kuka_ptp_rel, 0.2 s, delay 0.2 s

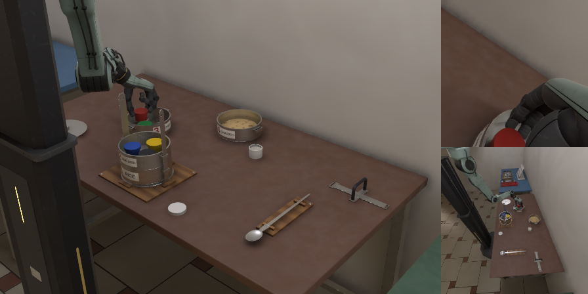R joints -46 15 67 -35 -67 69, 532 329 69, -1 -2 -100, 97 -24 -1, 48, tips 19 20 149, 31 88 150, 7 87 150, -14 51 67. Torso joints 829. Base. Camera -752 -1170 999, 66 57 -49, 64 -76 -2

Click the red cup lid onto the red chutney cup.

PTP_REL {A1 0.00, A2 0.27, A3 -1.17, A4 -0.25, A5 0.70, A6 0.56}
GRIP(33.4)
